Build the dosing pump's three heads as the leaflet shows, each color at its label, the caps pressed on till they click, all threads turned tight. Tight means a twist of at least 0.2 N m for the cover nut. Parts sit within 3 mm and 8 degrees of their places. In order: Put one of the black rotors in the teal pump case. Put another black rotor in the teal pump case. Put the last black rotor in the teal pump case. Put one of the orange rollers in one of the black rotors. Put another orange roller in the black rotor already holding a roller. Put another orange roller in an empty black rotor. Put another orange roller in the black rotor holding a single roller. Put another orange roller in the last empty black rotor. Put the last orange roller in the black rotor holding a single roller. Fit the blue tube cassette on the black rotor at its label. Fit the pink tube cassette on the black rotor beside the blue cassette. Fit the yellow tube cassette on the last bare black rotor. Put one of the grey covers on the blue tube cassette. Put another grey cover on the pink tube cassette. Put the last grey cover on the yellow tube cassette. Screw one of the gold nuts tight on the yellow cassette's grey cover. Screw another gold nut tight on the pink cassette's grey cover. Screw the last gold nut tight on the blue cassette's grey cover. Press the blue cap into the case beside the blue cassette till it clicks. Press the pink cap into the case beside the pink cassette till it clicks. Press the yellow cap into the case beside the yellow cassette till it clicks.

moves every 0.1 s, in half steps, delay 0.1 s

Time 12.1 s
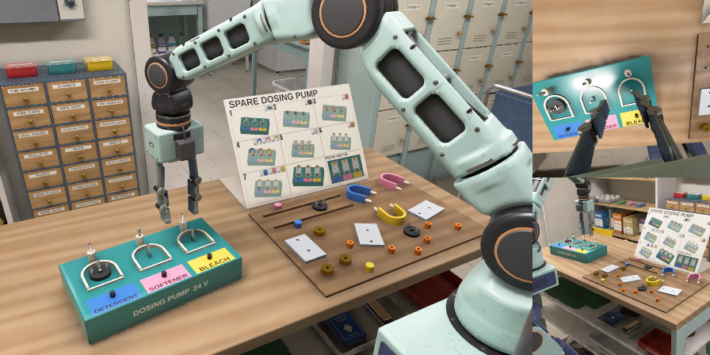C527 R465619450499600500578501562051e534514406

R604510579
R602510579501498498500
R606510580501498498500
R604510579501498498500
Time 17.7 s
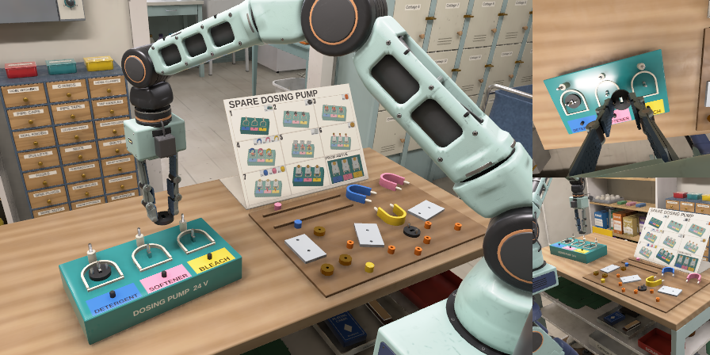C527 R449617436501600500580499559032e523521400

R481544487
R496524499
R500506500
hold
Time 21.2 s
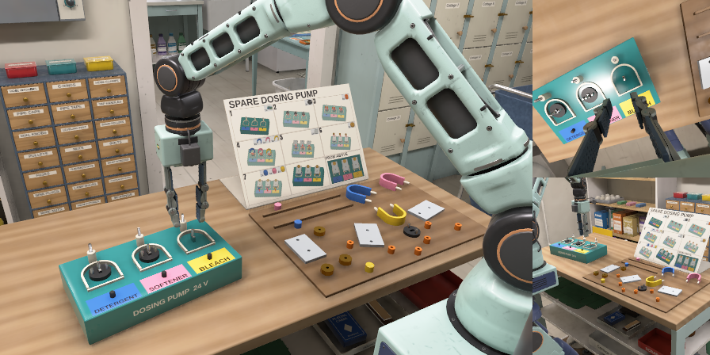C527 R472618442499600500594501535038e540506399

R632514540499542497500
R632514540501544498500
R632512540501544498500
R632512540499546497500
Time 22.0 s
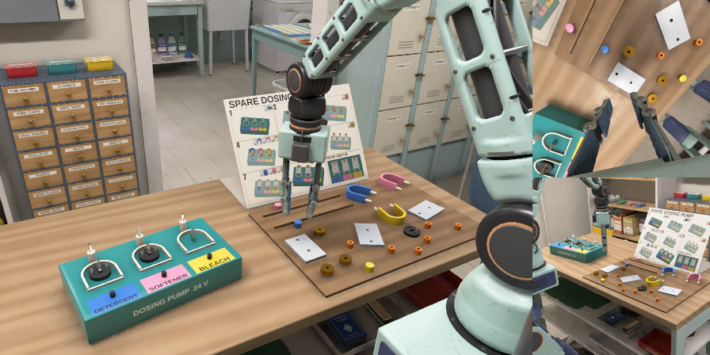C527 R530624460500600500595500469038e561496401

R629514542500546500500
R631514542499546497500
R631514542499544497500
R630512540501542498500
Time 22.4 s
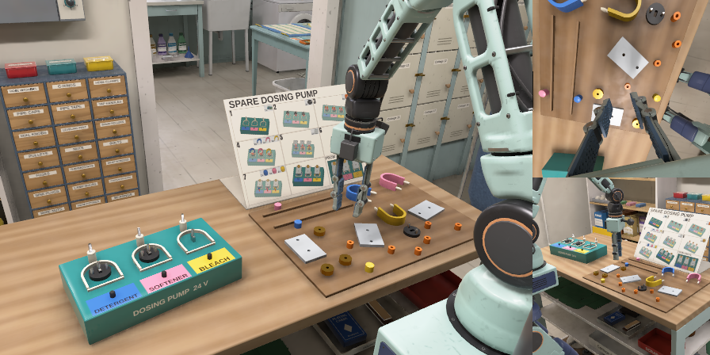C527 R558626469500600499578500438038e568497407

R630514540501540498500
R628520541501538498500
R612532536501534498500
R592542529501530498500
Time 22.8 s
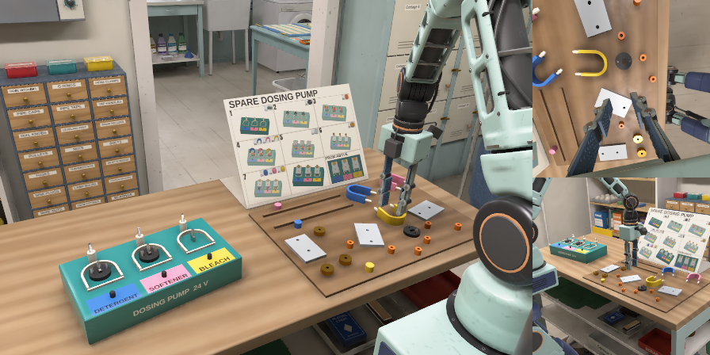C527 R586630478500600499557500418038e576502416

R555546519503522499500
R528542510503514499500
R510524501
R500508500500502500500
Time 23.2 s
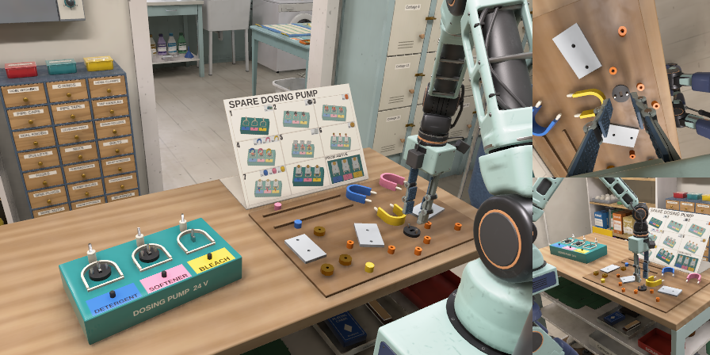C527 R597640481500600500544500410038e578507423

R498500499
hold
R498502499
R496512499
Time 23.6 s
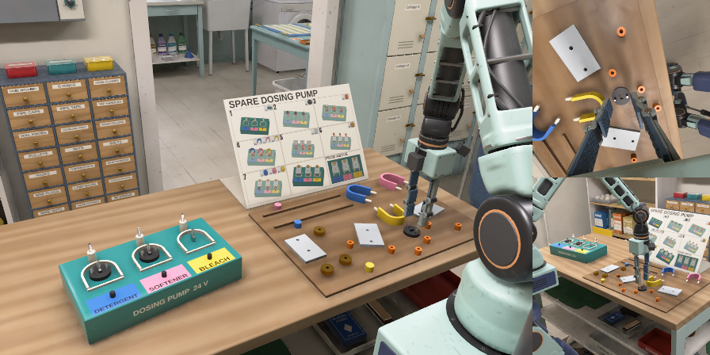C527 R597640481500600500544500410038e578507423

R494522498
R498524499
R500522500
R500518500
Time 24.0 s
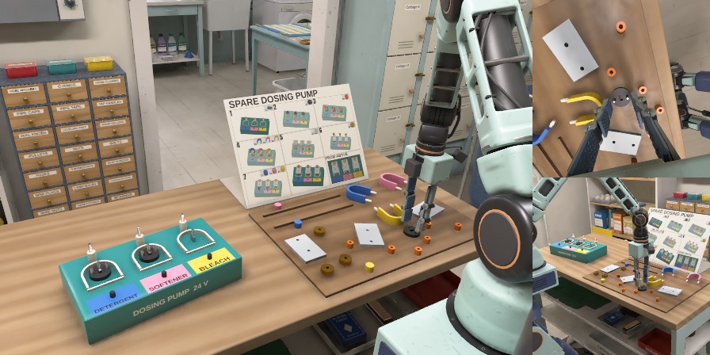C527 R597645481500600499544500410038e578509426

R500514500
hold
R500502500
R500500500500500500490
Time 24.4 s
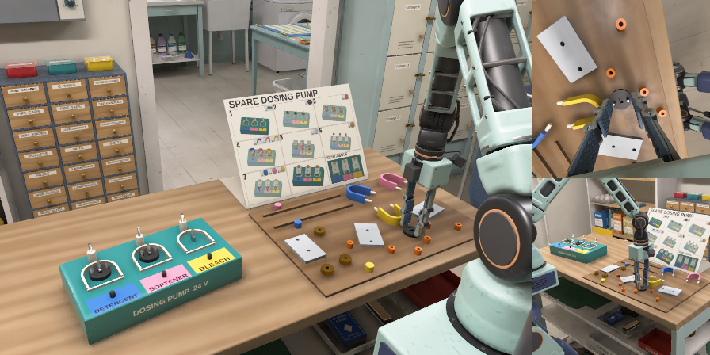C527 R597647481500600500544500410038e578510427

hold
hold
hold
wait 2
R498472499
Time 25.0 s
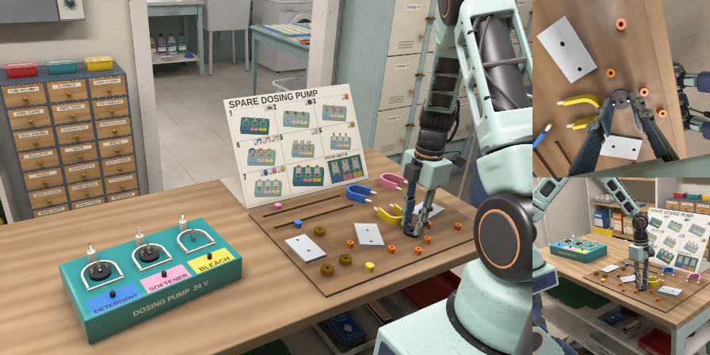C527 R597647481500600499544500410032e578510427

R488444498500496500500
R453432488501486498500
R416438480501474498500
R391454472500466500500
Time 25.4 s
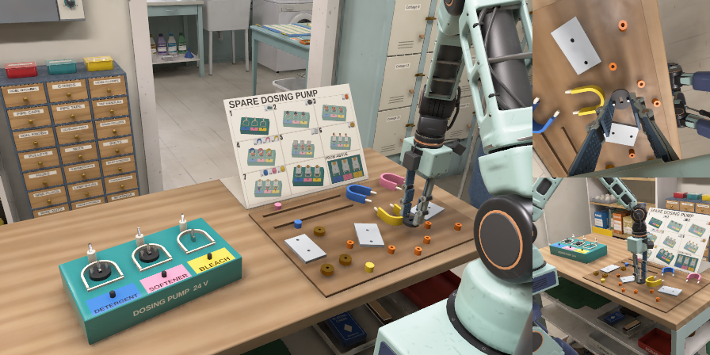C527 R590635480500600500550500413032e574502417

R381470470497462501500
R377480469497458501500
R375482470500454500500
R377482469500452500500
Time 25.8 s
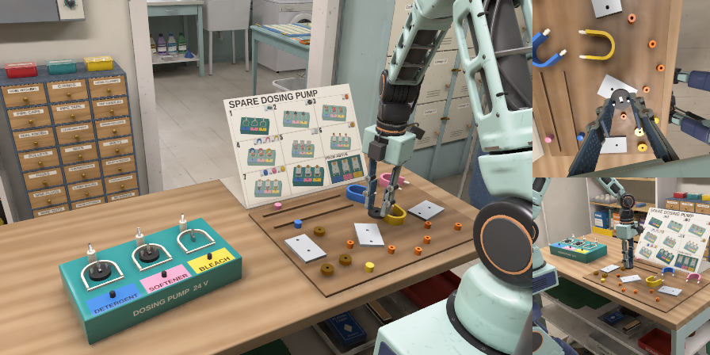C527 R564629473500600500574500432032e566498408

R376482469499452502500
R377482469499450502500
R377482469499448502500
R376482469500448500500
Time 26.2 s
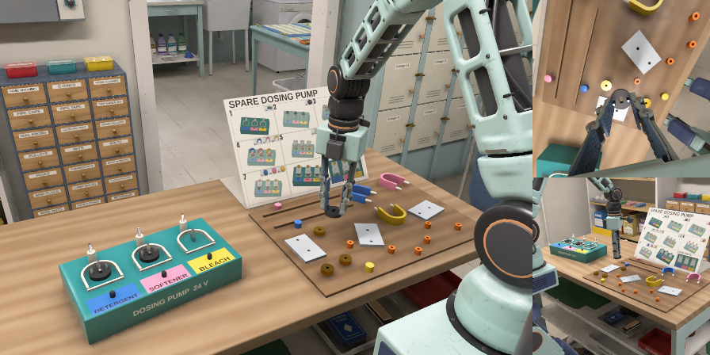C527 R537625466500600500593500464032e560498403

R375482470500448500500
R376482469499448502500
R377484469499450502500
R376484468499452502500
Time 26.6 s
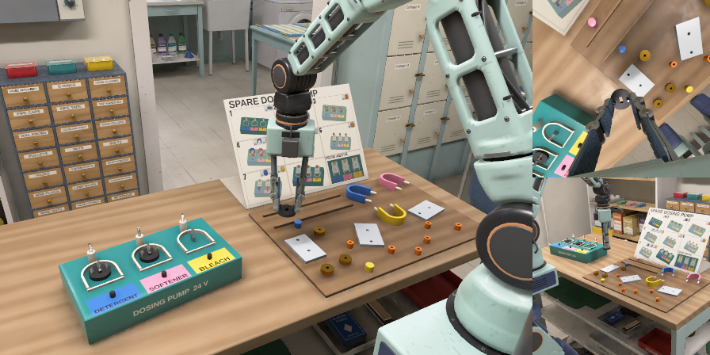C527 R509621459501600500600499503032e551500402

R375482470499452502500
R376484469499454502500
R379490470499458502500
R393506474499462502500
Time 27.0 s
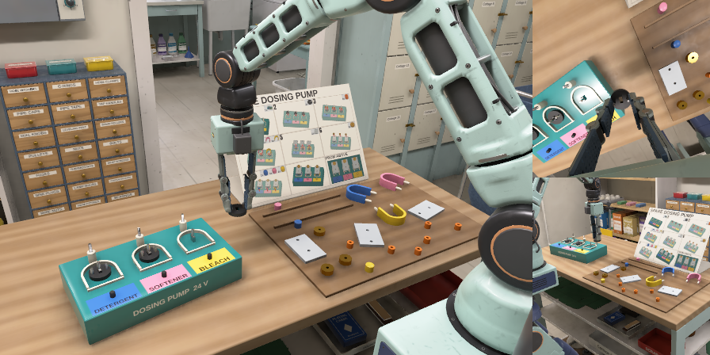C527 R482617452501600500593499538032e541507403

R410520478499466502500
R444530485501476503500
R473532493501484503500
R492522499
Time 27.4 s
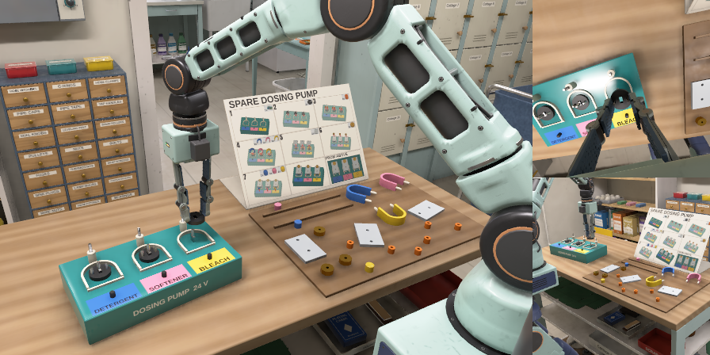C527 R466622448501600500582500557032e533515405

hold
hold
hold
R502506501
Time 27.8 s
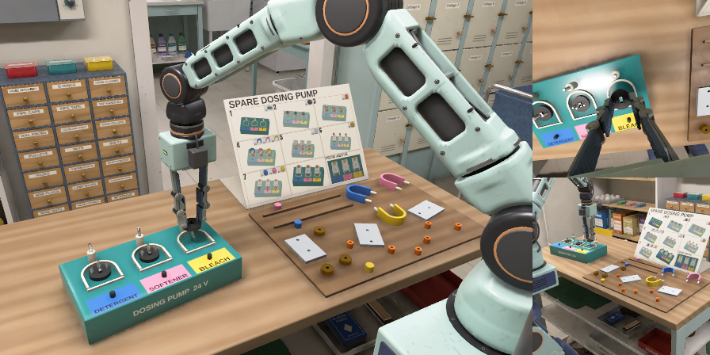C527 R465624448500600500581500559032e533515405

R503510499
R502514501
R500516500
R500520500
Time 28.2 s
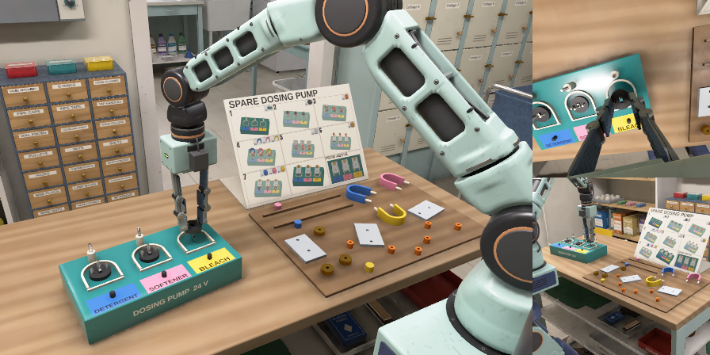C527 R466626448500600500581500559032e532516406

R500522500
R500520500
R500516500
R500514500
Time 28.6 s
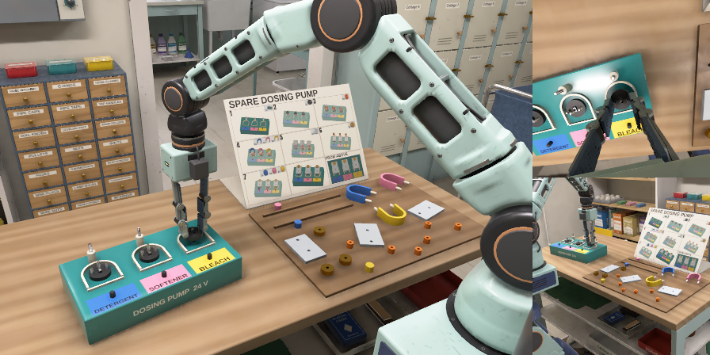C527 R466630448500600500581500559032e531518407

R500514500
R500512500
R500506500
R500502500
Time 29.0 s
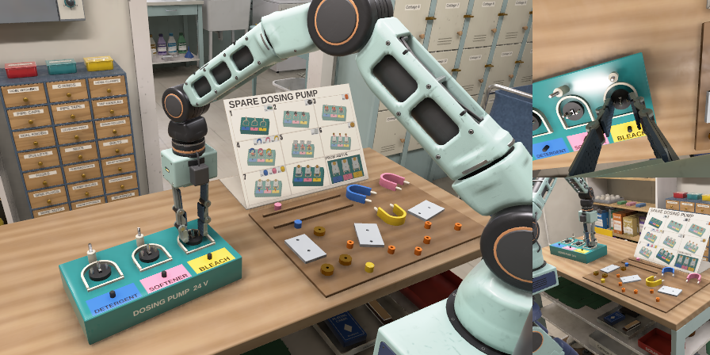C527 R466633448500600500581500559032e530519407

hold
hold
R500500500500500500513
hold
hold
